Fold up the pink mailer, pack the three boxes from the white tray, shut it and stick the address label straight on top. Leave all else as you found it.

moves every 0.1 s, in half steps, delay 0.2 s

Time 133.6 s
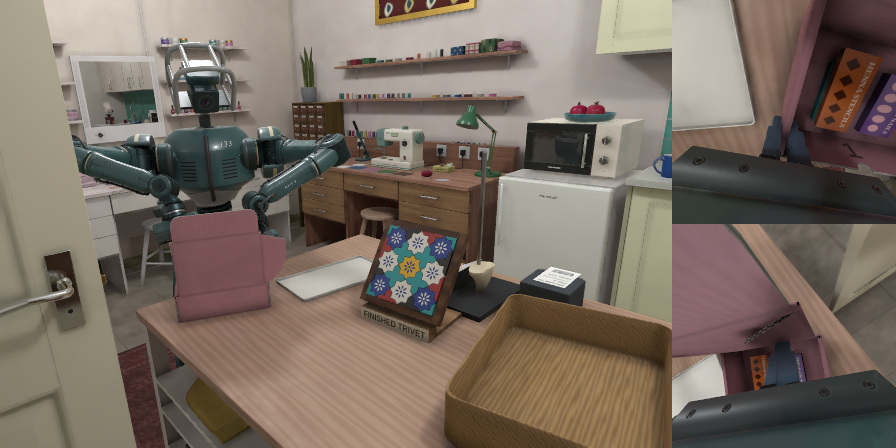C517 R406601507533587462408521468000e318531545 L441626551500600500404500471009e496543592

R501502497
hold
R497502504501500502500
R483502530511500510500
R466502560520498519530
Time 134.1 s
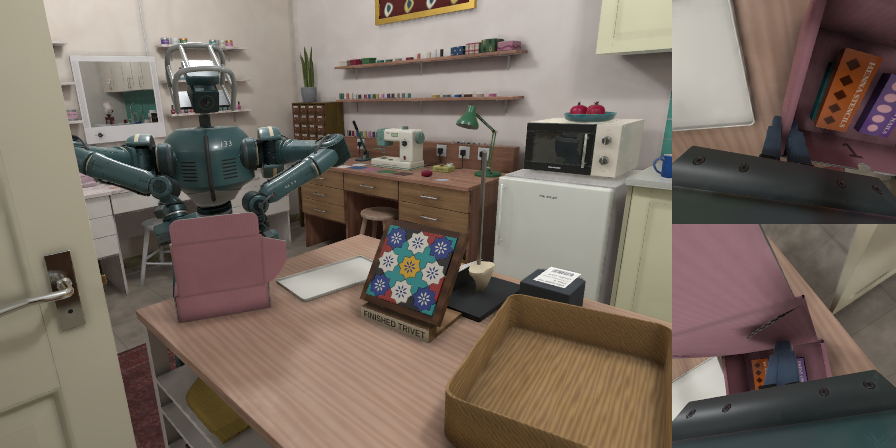C517 R406601506533587462408521468000e319532545 L441626551500600500404500471009e496543592

R457506573524498522500
R453514570526500523500 L499508503501502502515
R450528563527500525500 L499504503
R448540558526498523500e497504499 L498500501
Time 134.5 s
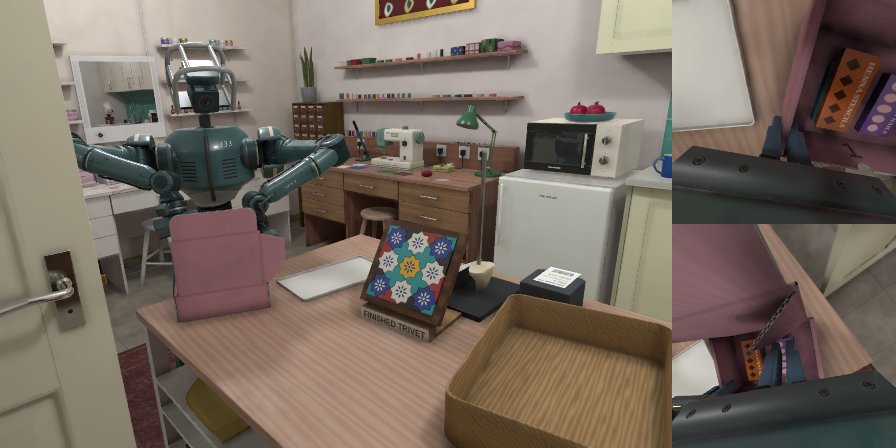C517 R400602517523594474406515469012e317529546 L441626551500600500404500472009e496543592

R446548550526498523500
R451552541524498522500 L500494500
R469556523515500513500 L500476500
R490556507506500504500 L500454500
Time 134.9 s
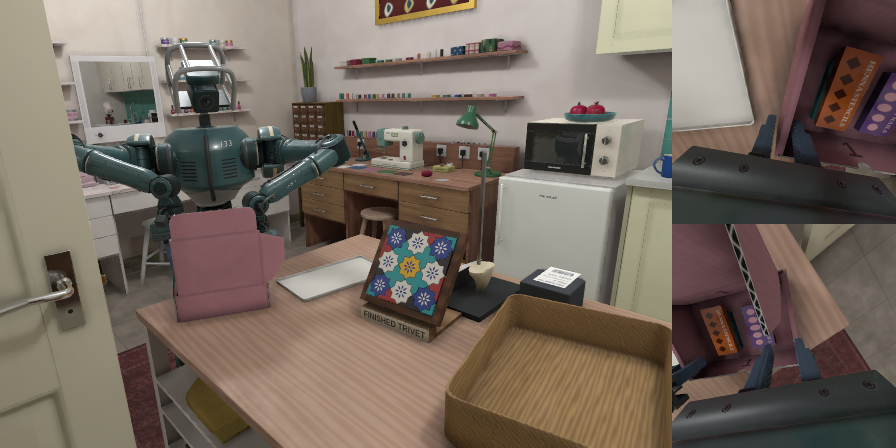C517 R389610530506600493405504470030e316530545 L440627551500600500404500472024e496543592

R498554501 L500446500
R500550500500500500470 L508446498499500498476
R500532500 L540454490
L570464480498500501500
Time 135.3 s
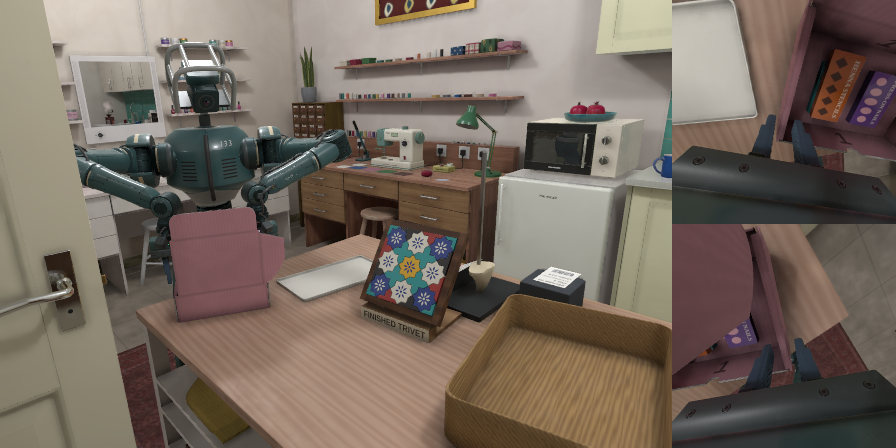C517 R385622533500600500405500470030e317537544 L440618551499600500404499472024e497539594

L586468475495498509500
L588468476490498516500
R502502499 L587466473485500520500e547508573
R502506499 L581468464482500524500e537508564
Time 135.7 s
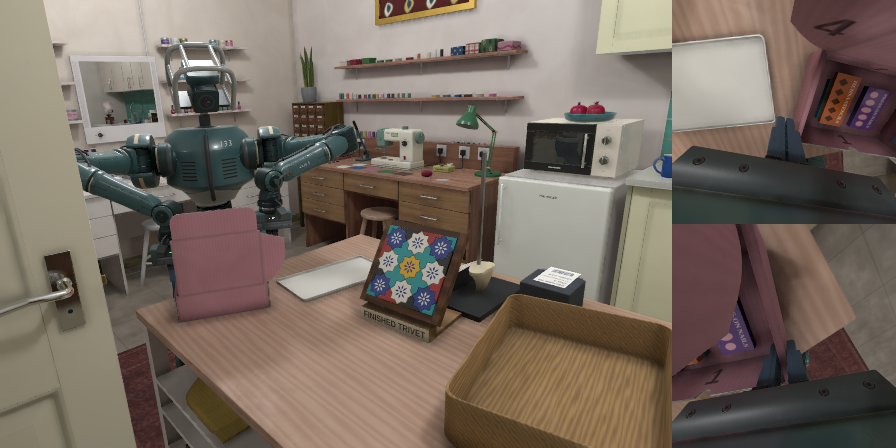C517 R385626533500600500405500470010e318539543 L453609548497600498404497472000e504537602

L560476443479498525500
L536484421479498525500
L513492410481498526500
L497498409481498525500
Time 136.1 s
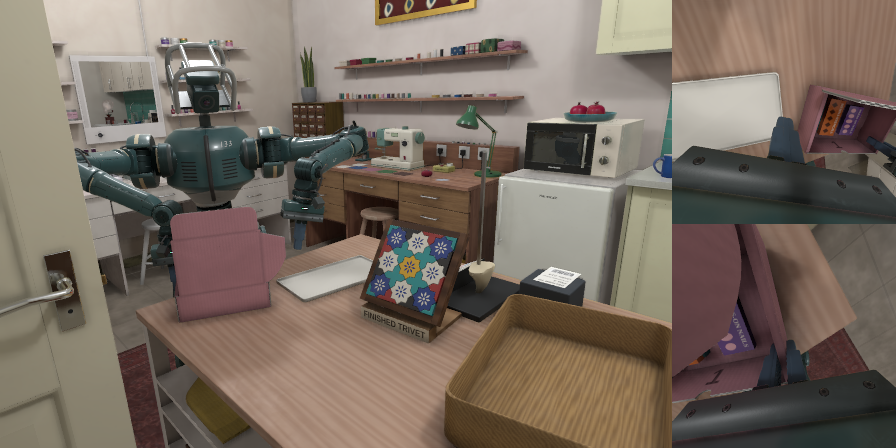C517 R385626533500600500405500470009e318539543 L470602539479597484407476473000e512539615

L491502429483500519500
L494502454489500514500e489510481
Re504496500 L496500478e495502489
Le498502496
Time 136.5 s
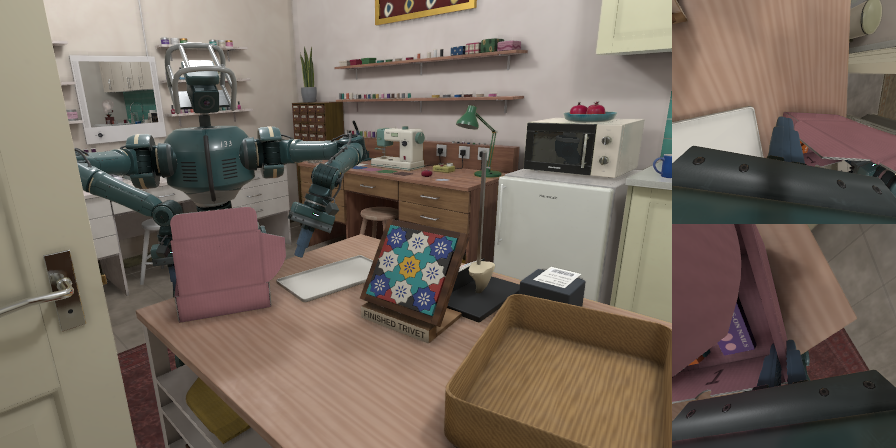C517 R385626533500600500405500470009e318540543 L471601520461587471414454478000e509545608

L499502498
hold
L494502501
L466500507
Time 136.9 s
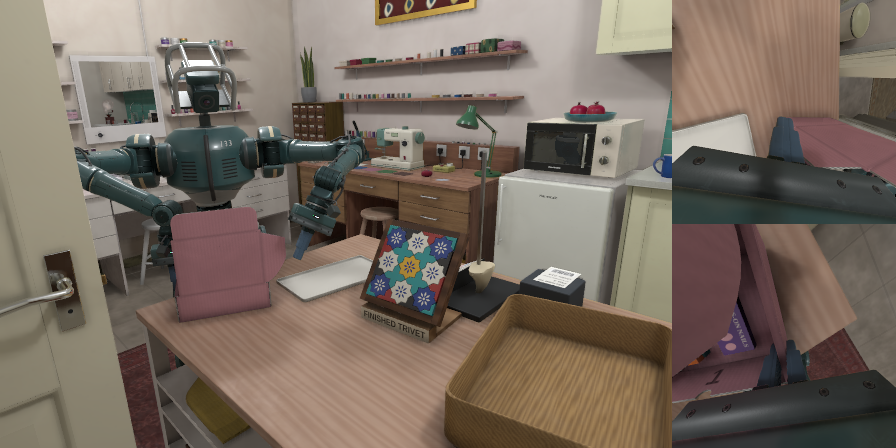C517 R385626533500600500405500470009e318539543 L471601518460586469415453478000e509546608

L442500514
L452500534
L474500554e520488537
L482500557
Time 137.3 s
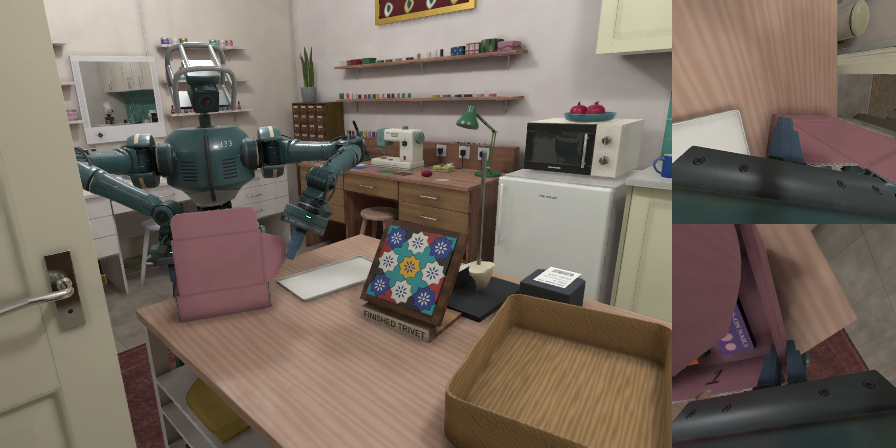C517 R385626533500600500405501470009e318539543 L463602521460587469414453478000e509545609

R498506501 L476500549500500500500
L463500539493498494500
L450500530486496489500
L438500514484496485500
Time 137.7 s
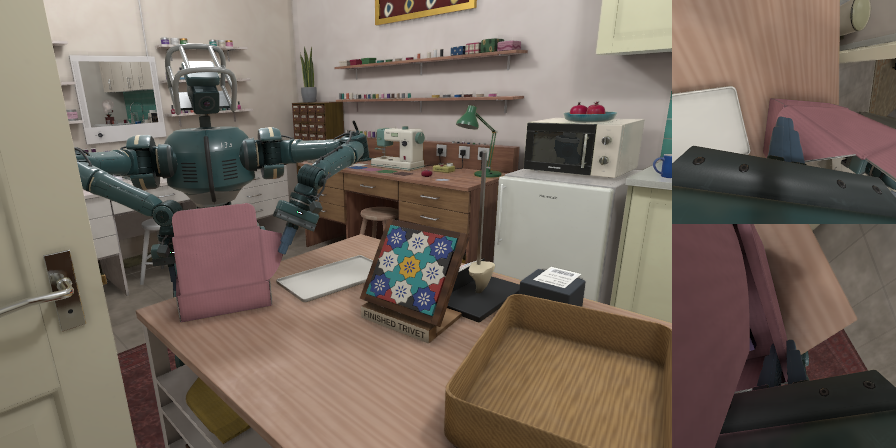C517 R385626533500600500405500469009e318539543 L459601531461587469414453478000e512544615

L434500496487496482500
L437500479488494479500
L447500467488494479500
L461500454491496480500e452476434
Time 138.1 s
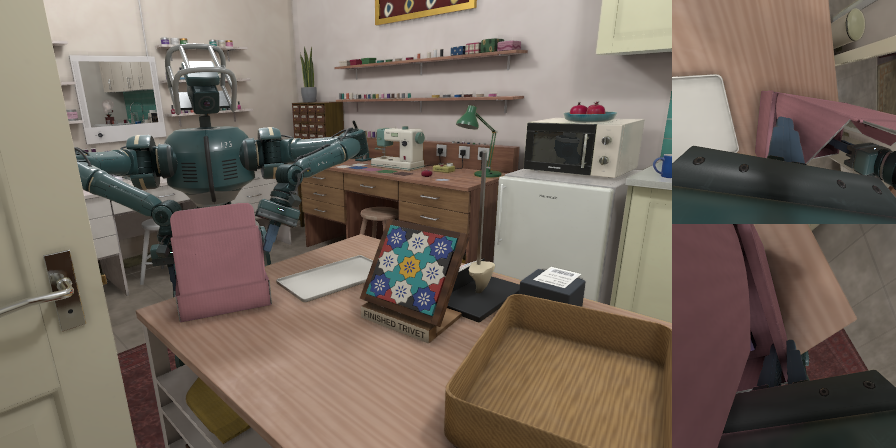C517 R385626533501600500405501469009e318539543 L447602534472587458410461479000e511540612

L474500444493496481500e448480436
L483502446495496485500
L490502454498498490500
L496500462
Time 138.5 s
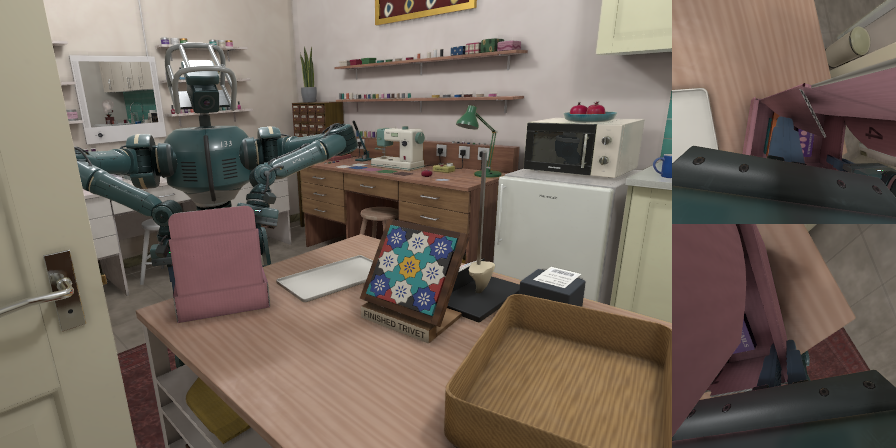C517 R385626533500600500404500471009e318538543 L438601524490586451406476477000e499535596

L498500472
L501502484
hold
L501500497
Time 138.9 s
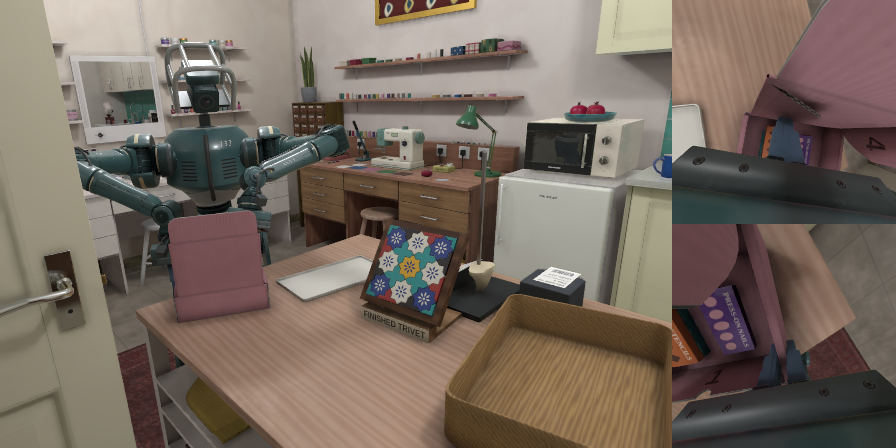C517 R385626533500600500404500472009e318538543 L438601517493586450405478477000e495536593

hold
L500498504
L501492535
L501484568501502497500
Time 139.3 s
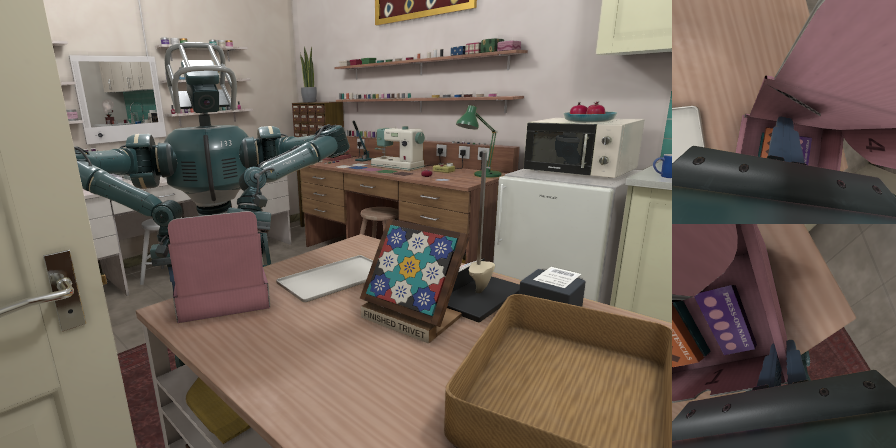C517 R385626533500600500404500472009e318538543 L438601517493586450405478477000e496536593

L497472579505524491500e528472540
L492460572511546486532e522464538
L486442546514558482500e506464522
L482426517515564480500e487462501
